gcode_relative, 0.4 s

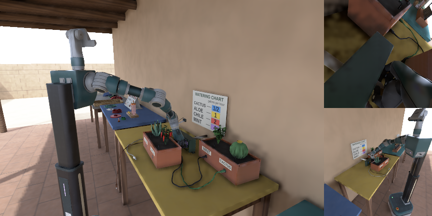R 449 -527 26, 16 15 -98, -64 -73 -21, 1, tips 18 35 106, 19 57 107, 6 45 63, -10 43 56, -22 42 51. Base. Camera -773 -872 626, 91 36 -23, 37 -93 -1

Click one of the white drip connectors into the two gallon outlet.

G91 G1 X-1.8 Y-3.3 Z4.0 A0.0 B0.0 C0.0 S0.2
